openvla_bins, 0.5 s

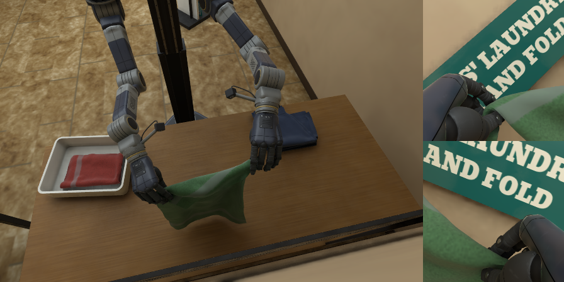R -133 164 675, 45 71 54, 18 52 -83, 0, tips 15 38 125, 23 54 127, 5 53 128, -12 47 121, -27 49 109. L 118 64 607, -4 90 43, 15 -42 89, 0, tips 24 -57 121, 21 -74 125, 5 -47 126, -13 -56 122, -28 -58 109. Base. Camera 1079, -1 -50 -86

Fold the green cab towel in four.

125 127 160 125 128 129 0 128 128 128 128 128 128 128 128 128 128 128 128 128 128 128 125 127 161 128 127 126 0 128 128 128 128 128 128 128 128 128 128 128 128 128 128 128 128 128 128
